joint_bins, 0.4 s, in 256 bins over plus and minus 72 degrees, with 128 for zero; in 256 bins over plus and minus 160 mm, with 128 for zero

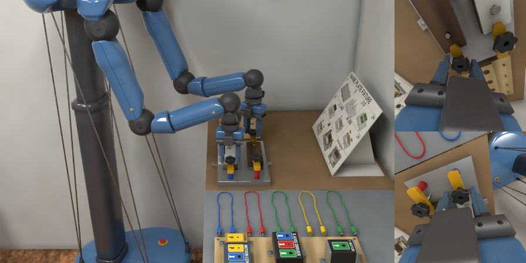R joints -14 11 98 0 -109 99, 484 -118 83, 0 -1 -100, -100 -9 0, 45. L joints -14 18 90 0 -108 -98, 529 104 95, 0 0 -100, -92 38 0, 45. Torso joints 773. Base. Camera 830 -1653 964, -26 86 -44, 96 28 -3

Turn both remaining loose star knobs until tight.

128 128 128 128 128 50 121 128 128 129 128 129 207 121 128 128 128 128
